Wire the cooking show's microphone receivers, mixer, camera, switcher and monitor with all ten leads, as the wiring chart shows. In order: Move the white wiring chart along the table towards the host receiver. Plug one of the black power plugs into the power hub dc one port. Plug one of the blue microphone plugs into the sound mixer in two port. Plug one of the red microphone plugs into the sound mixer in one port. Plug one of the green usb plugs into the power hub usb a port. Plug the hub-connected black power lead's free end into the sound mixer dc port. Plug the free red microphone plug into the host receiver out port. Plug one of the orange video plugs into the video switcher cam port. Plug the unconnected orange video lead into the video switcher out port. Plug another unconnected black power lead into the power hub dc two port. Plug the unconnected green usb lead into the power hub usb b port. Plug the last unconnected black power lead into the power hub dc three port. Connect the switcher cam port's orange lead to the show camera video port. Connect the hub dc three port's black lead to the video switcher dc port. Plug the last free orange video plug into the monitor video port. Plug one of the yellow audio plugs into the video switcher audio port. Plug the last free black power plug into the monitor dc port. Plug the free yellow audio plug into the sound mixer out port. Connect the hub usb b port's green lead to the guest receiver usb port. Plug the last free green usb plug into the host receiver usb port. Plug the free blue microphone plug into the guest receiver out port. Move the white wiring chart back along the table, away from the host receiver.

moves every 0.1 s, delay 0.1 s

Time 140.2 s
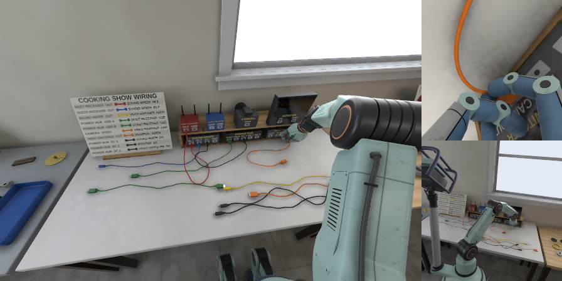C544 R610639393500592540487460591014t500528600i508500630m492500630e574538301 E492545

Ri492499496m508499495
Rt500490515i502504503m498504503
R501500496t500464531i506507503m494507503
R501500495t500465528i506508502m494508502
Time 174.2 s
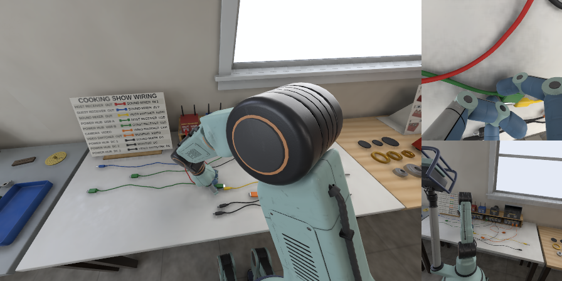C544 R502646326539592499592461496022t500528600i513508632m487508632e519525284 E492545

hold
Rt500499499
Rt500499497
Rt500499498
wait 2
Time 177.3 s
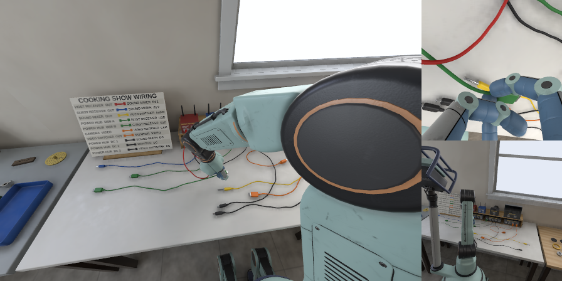C544 R508629333529596508588471537014t500528602i508501631m492501631e533514273 E492545

R514497520500483502500
R514498521500483502500
R514499521500483502500
R514500521500482501500
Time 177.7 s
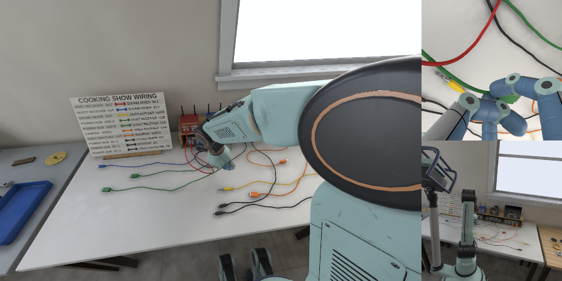C544 R514628342522597514577474558014t500529602i508501631m492501631e536514273 E492545

R514500521501482501500
R514500521502483501500
R515499521502483501500
R515500521502483501500
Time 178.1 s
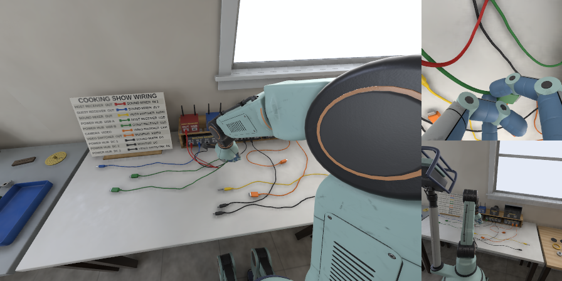C544 R521628351515597520559475577014t500529602i508501631m492501631e539514275 E492545

R514500521502483500500
R514500522502482500500
R514502521502482499500
R514504520503483499500
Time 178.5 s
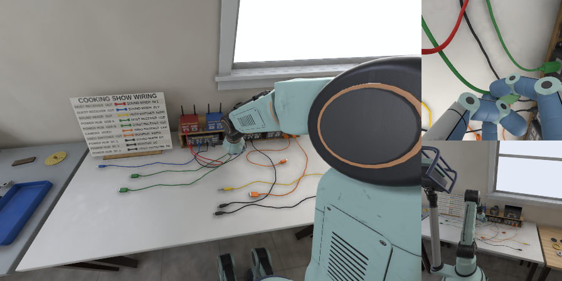C544 R527628361508596525537473589014t500528602i508501631m492501631e541516278 E492545

R513505520504483499500
R513509518504483499500
R512514517503483499500
R511516520504483499500
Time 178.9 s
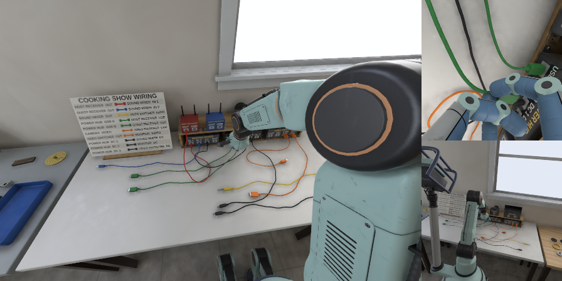C544 R532631369502595531513469594014t500529602i508501631m492501631e543518283 E492545

R510517522505484499500
R508514521504487498500
R505510517503490498500
R503504510
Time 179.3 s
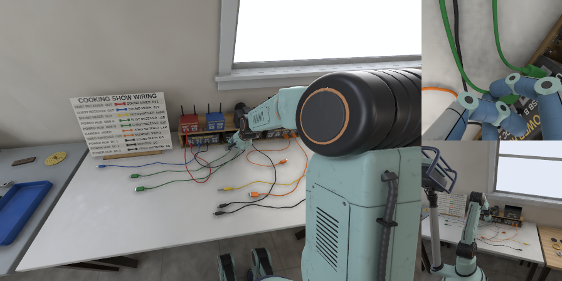C544 R536638378497593536492464593014t500528602i508501631m492501631e544523290 E492545

R501501503501498500500
hold
hold
R500500500499498503500
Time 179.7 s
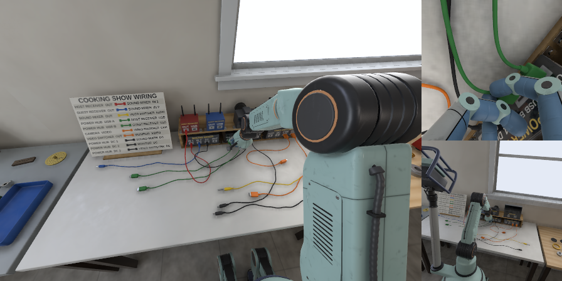C544 R537639380496593537488463592014t500529602i508501631m492501631e544524290 E492545

R500500502499497506500
R501501505500498505500
R501502506
R501503505
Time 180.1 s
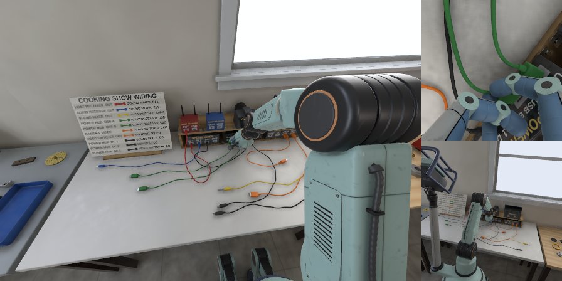C544 R537639381489593536488462592014t500529602i508501631m492501631e546525292 E492545

R502503504
R501501504
R499499503
R499499502
